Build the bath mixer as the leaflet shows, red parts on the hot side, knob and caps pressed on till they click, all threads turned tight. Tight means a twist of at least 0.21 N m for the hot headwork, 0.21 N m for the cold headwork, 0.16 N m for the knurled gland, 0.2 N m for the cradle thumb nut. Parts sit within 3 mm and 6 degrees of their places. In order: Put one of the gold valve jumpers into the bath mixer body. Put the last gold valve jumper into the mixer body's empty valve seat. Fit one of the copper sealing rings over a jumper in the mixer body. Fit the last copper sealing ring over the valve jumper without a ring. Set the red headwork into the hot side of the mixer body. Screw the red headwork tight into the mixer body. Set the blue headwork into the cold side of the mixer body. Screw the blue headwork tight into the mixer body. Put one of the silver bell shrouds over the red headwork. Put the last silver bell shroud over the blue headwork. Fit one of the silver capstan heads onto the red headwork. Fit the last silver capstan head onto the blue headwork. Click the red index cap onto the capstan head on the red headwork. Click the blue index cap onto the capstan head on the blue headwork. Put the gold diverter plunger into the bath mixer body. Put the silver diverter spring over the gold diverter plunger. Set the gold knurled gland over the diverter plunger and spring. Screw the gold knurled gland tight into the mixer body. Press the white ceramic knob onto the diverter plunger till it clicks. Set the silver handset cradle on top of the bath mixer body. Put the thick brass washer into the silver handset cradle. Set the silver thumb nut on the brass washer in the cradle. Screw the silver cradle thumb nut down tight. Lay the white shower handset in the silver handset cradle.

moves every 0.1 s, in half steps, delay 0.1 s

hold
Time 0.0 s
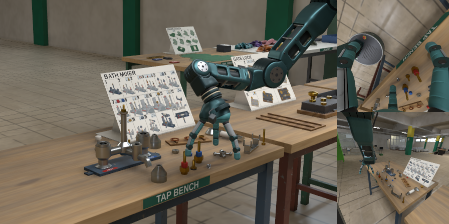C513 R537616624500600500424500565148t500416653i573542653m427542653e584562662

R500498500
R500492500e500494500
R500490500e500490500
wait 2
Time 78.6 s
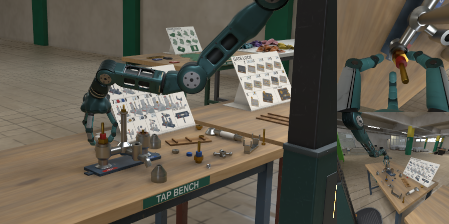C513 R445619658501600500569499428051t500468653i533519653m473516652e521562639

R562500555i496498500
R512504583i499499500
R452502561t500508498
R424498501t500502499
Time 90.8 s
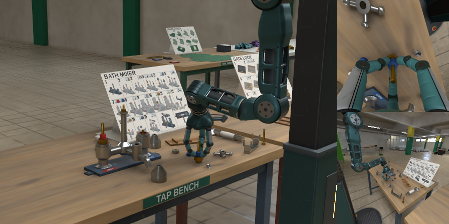C513 R530637683500600500472500404019t500483652i516509653m484510653e581583630

R491464503500502500500
R465452510500504500500
R441454514499504498500
R422456519499504498500t500514494i483490490m518490490
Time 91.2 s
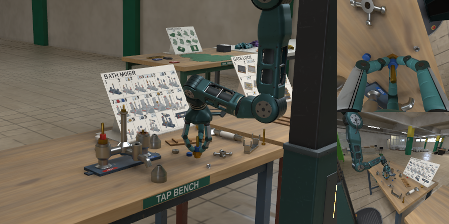C513 R528631684500600500471500404019t500483652i516509653m484510653e578583632

R411458519500504500500t500515493i481489489m520488488
R409458517500504500500t500517492i479488487m522487486
R411456519500504500500
R416450519500504500500
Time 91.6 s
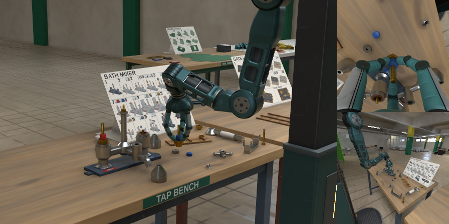C513 R510623688500600500468500405019t500484652i516509653m484510653e561581641

R416448519501504502500
R416448519501504502500
R419454516500504500500
R429470510500506500500
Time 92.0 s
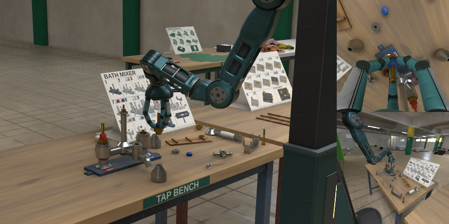C513 R492612692500600500465500406019t500484652i516509653m484509653e543575649

R446488504
R473498501501504502500
hold
R502498499
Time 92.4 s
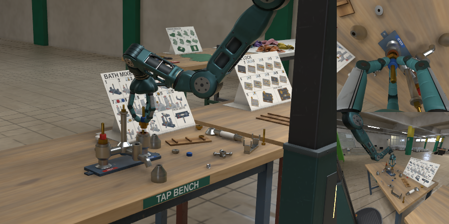C513 R481609693500600500462500408019t500484652i516509653m484509653e532569652

hold
hold
R500502500497500503500
R499502498496500506500
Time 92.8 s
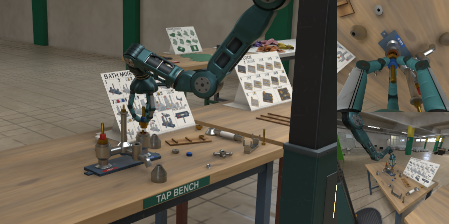C513 R481609693500600500462500408019t500484652i516509653m484509653e533569652

R500504500496500506500
R500506500
R502510499
R500510500
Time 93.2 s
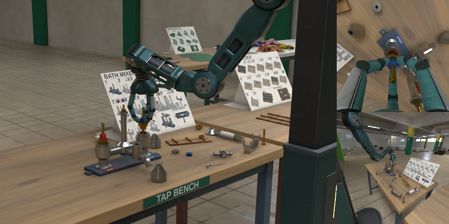C513 R481610693497600498462496408019t500484652i516509653m484509653e534569652

hold
hold
hold
R502506499
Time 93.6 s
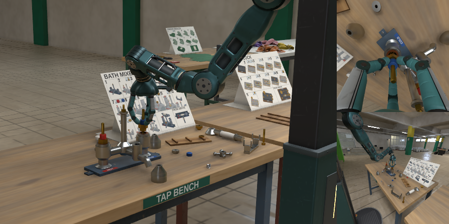C513 R481611693497600498462496408019t500484652i516509653m484509653e534570652

R502512499
R502518499
R500516500
hold
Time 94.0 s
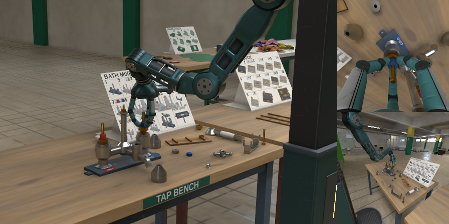C513 R481614693497600497462496408019t500484652i516509653m483510653e535570652

R500502500
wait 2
Rt500514493i482490489m519489488
Rt500502497i494496495m508496494
Rt500489500i507504499m494503499
Rt500484500i512507500m489506499
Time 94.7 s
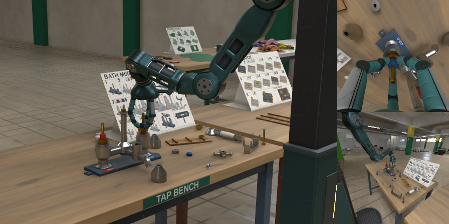C513 R481614693497600497462496408020t500483652i516509652m483510653e535570652

Rt500483501i514508501m488507500
Rt500491501i509505501m491505501
Rt500498500i503502500m497502500
hold
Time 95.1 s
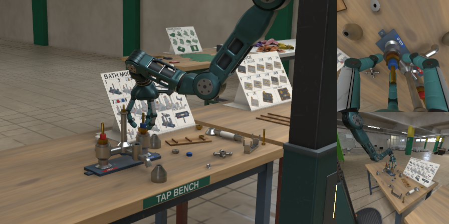C513 R481614693497600498462496408049t500467653i528516652m472516652e535570652

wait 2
R500502500501500497500
R500508500
R500512500503500497500
R500514500502500495500
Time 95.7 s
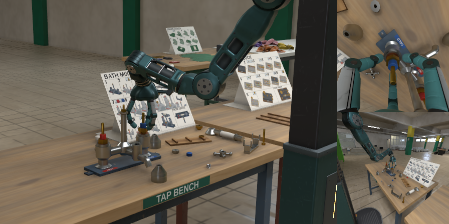C513 R481615693498600498462497408048t500468652i528516652m473516652e534570652

R507512489
R519506474502500499500
R530502489
R532500537
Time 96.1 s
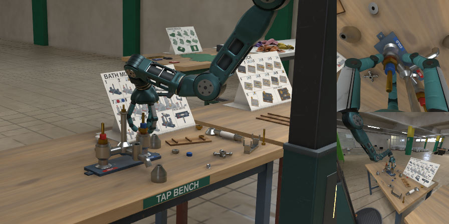C513 R482618691500600500462500408048t500468652i528516652m473516652e536571650

R500500561
R448502552m507496499
R427502504m509495498
R446498443m503498500
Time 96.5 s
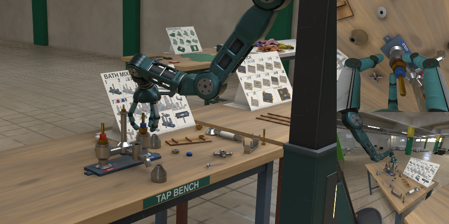C513 R481618698500600500462500408050t500468652i528516652m470517653e533569654

R490498419i491495499
R555500440i492495498m499501500
R582504497i497499500
R563504554497500499500t500510498
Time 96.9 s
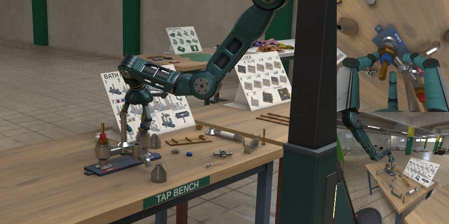C513 R479617688499600501462501408053t500459654i528516652m473516652e534570649

R504498577i501501500
R445500562t500501500
R424504506m510494498
R443502441m504498499
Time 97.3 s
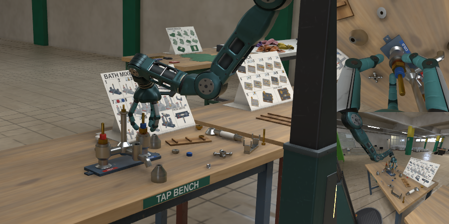C513 R482618698500600500462500407049t500469652i527516652m469518653e533569654

R490500419i491495499m501499500
R558500442i492496499
R583500496i498499500
R565502553t500510498
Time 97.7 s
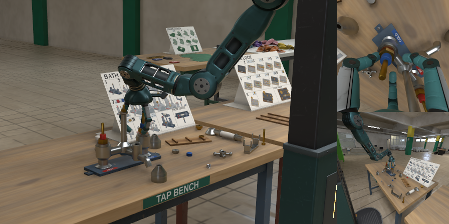C513 R479618688500600501462501407053t500459654i528516652m473516652e534570649

R504498577
R443502562t500501500
R424504506m510494498
R444502443m504498499
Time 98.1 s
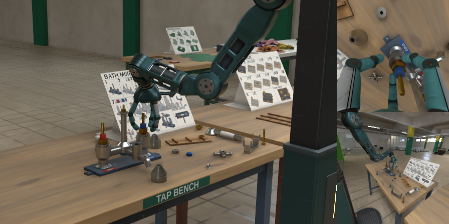C513 R482618698500600500462500407049t500469652i527516652m470518653e533569654

R491500420i491495498m501499500
R558500442i492496498
R583500496i498499500
R565502551t500510498
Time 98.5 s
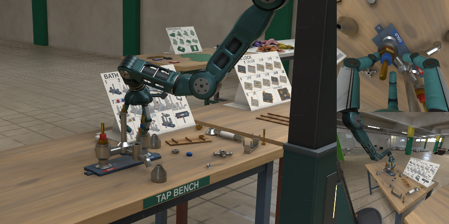C513 R479618689500600501462501407053t500460654i528516652m473516652e534570649

R504498577t500504499
R443502562t500501500
R424504506t500499500m510494498
R446502443m503498499
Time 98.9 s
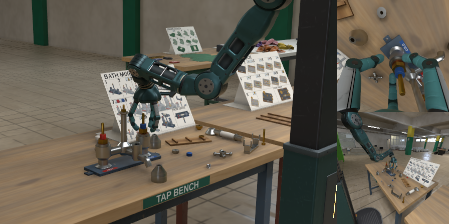C513 R481618698500600500462500407048t500469652i527516653m470517653e533569654

R493500420i491495498
R558500442i492496498m499500500
R582500497i498499499
R563502554t500510498
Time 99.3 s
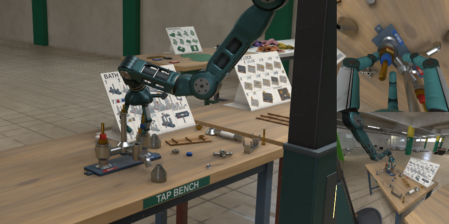C513 R479618688500600501462501407053t500459654i528516652m473516652e534570649

R504498577
R443502562t500501500
R424504506m510494498
R445502441m504498499
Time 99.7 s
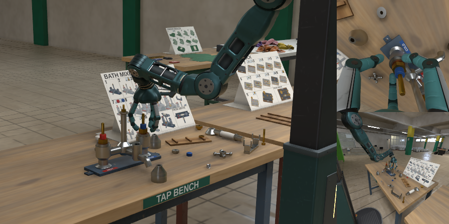C513 R481618698500600500462500407049t500469652i527516652m470518653e533569654

R491500420i491495499m501499500
R558500442i493496499
R583500496i498499500
R565502551t500510498
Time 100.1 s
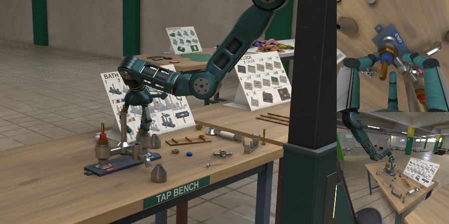C513 R479618688500600501462501407053t500460654i528516652m473516652e534570649

R504498577t500504499
R443502562t500501500
R424504506t500499500m510494497
R446502443m504498499
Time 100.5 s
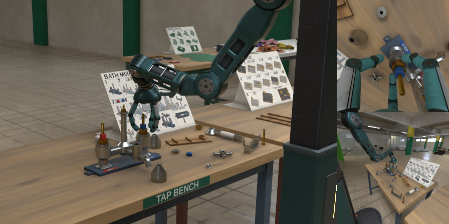C513 R481618698500600500462500407048t500469652i527516652m470517653e533569654

R493500420m501500500
R558500442i493496498
R582500497i498499500
R563502554t500510498
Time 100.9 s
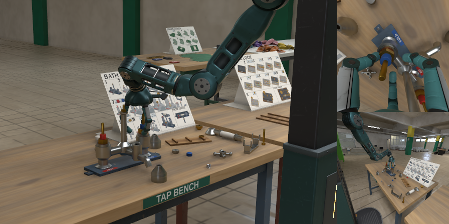C513 R479618688500600501462501407053t500459654i528516652m473516652e534571649

R504500577
R443502562t500501500
R424504506m510494498
R446500443m504498499
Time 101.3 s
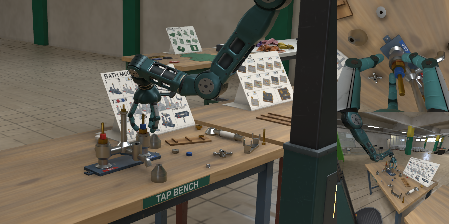C513 R481619698500600500462500407049t500469652i527516653m470517653e533569654

R493498420i491495498m501499500
R558500442i493496498
R582502497i498499499
R563504554t500510498
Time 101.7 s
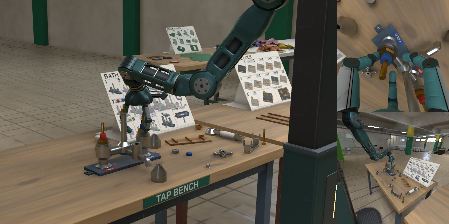C513 R479618688500600501462501407053t500459654i528516652m473516653e534571649

R504498577
R443502562t500501500
R424504506m510494497
R446500443t500499500m503498499
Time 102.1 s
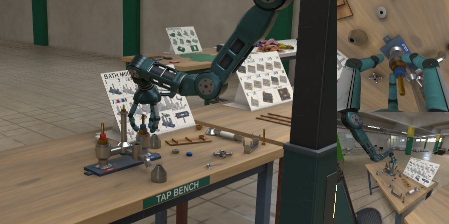C513 R481619698500600500462500407048t500469652i527516652m470517653e533569654

R492498418i491495499
R558500442i492496499m499500500
R582502497i498499500
R563502554t500510498
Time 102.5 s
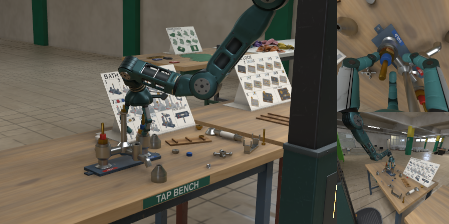C513 R479619688500600501462501407053t500459654i528516652m473516652e534571649

R506498572
R452502551t500501500
R446504508m512493498
R481500477m504497499
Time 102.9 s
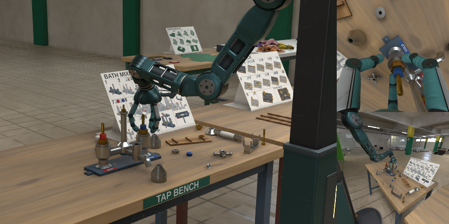C513 R482619697500600500462500407049t500469652i527516652m469518653e534569653

R510498467m501499500
Ri496498499
Ri499499499
hold
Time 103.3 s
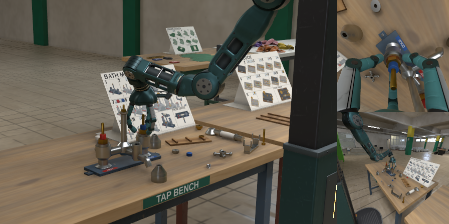C513 R481619693500600500462500408047t500468652i528516653m473516652e534570651

R499502503
Ri501500500
Rt500502500i499499500m501499500
R501500497t500505499i494497499m507496498
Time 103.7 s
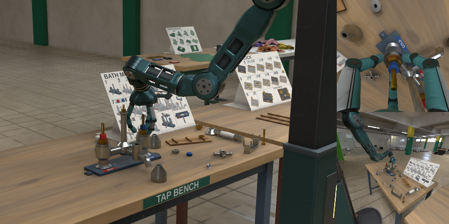C513 R481619693500600500462500408046t500468652i527516652m473516652e534570651

R501502497500494500500t500502500i499500500m501499500
R500502500500462500500t500505498i494496498m507496498
R500502500500426500500t500498501i502501501m498501501
R501500502500408500500m498501501
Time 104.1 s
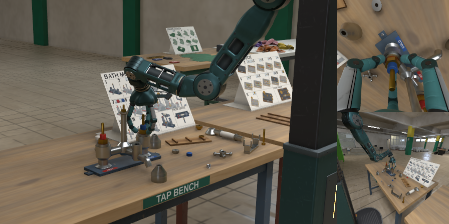C513 R481619693500600500472500404039t500472652i524514651m476514652e536571650

R503498501500410500500t500497501
R503498501501442502500
R500500500501478502500
hold
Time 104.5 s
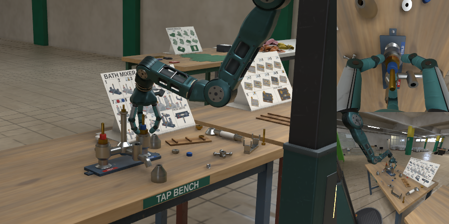C513 R481619693500600500529500404042t500470652i526515652m475514652e544575648

hold
Rt500502500i498499500m502499500
Rt500505500i496498500m504498500
hold
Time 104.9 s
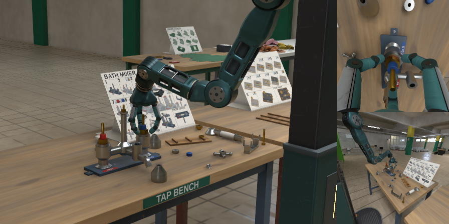C513 R480619693500600500530500405042t500470652i526515652m475514652e544575648

Rt500505500i496498500m504497500
Rt500505500i496498500m504497500
Rt500499500i496498500m501500500
Rt500499500i496498500
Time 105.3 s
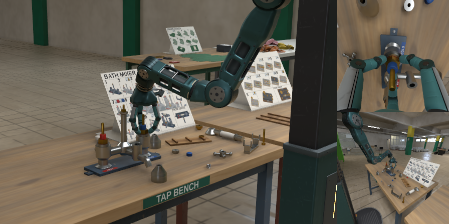C513 R481619693500600500530500405033t500475653i521512652m478513653e544575648

Rt500510496i489494495m513493494
Rt500520492i478488488m524486487
Rt500520491i478487486m525486486
R500500500500502500500
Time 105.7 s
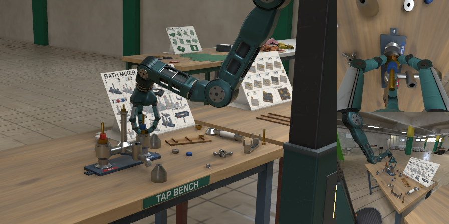C513 R481619693500600500530500405029t500477652i519511652m480512652e544575648

R500500500500510500500t500520490i476486485m526485484
R500500500500520500500t500522489i474485483m529483482
R498500501500524500500t500521490i475486485m528484483
R498498501500528500500t500517492i480489488m523487487
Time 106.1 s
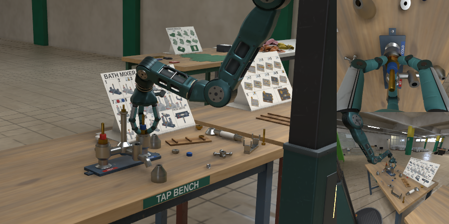C513 R481619693500600500521500402028t500478652i518510651m480511652e544575648

R500498500499538498500
R500498500499546498500i480489488
R500498500500552500500t500519491i477487486m524486485
R500498500500550500500t500521489i475486484m527485483
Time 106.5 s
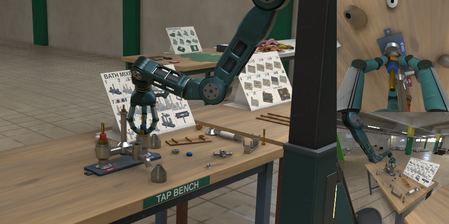C513 R481619693500600500492500400026t500479651i518510651m482511652e540573649

R500498500500532500500t500523488i472484481m529484480
hold
Rm529484481
Rm529484481
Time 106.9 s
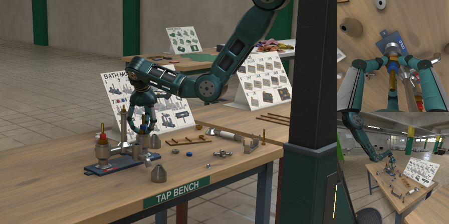C513 R480619693500600500474500403025t500479651i517510651m482510651e536571650

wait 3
R502496499
hold
Rm529485481
Rm529485481
Rm529485481
R502496499500508500500m529485481
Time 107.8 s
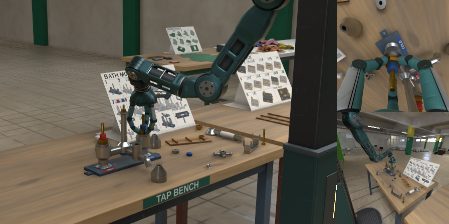C513 R481619693500600500474500403025t500479651i517510651m482510651e536571650

R502496499500518500500m529485481
R502496499500526500500m529485481
R502496499500528500500m529485481
R503496501500522500500i473485482m529485481
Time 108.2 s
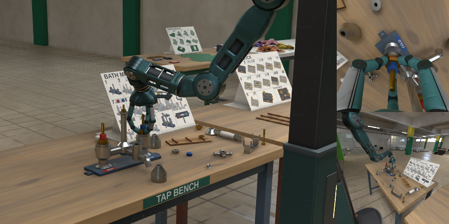C513 R481619693500600500462500407024t500479651i517510651m482510651e535570651

Rm530485481
Rt500523488i473485482m530485481
Rm530485481
Rm530485481
R500496500500512500500m530485481
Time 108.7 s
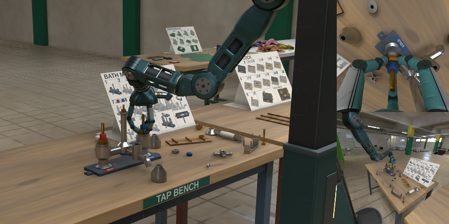C513 R481619693500600500457500410024t500480651i517510651m482510651e534569651

R502496499500526500500m530485481
R502496499500536500500m530485481
R501496502499540498500i473485482m530485480
R503496501499534498500i473485482m530486480
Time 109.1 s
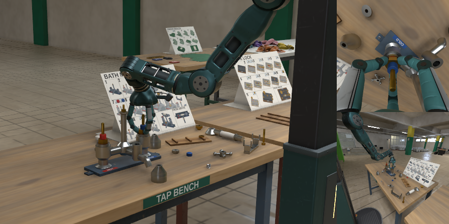C513 R481619693500600500442500419024t500480651i517510651m482510651e532568652

Rm530486480
Rm530486480
Rm530486480
Rm530486480
Rt500512495i485492493m517492492
R502496499t500499500i499500500m501500500
Ri501500500m499500500
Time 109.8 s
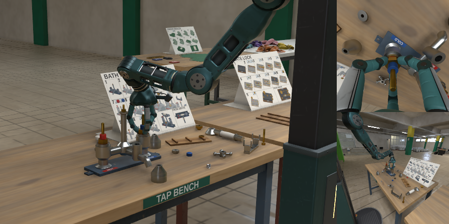C513 R481619693500600500434500425024t500480651i517510651m482510652e529566654

Rt500499500i501501500m499501500
R500500500t500499499i501501499m499500499
Rt500498499i502501499m499501499
R500500500t500490500i509505500m492504499
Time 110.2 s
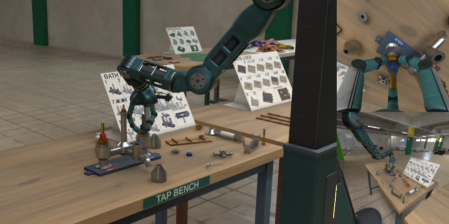C513 R481619693500600500433500426029t500478652i519511652m479512652e529566654

Rt500485501i513508501m486508500
Rt500485501i514508501m487508501
Rt500490501
hold
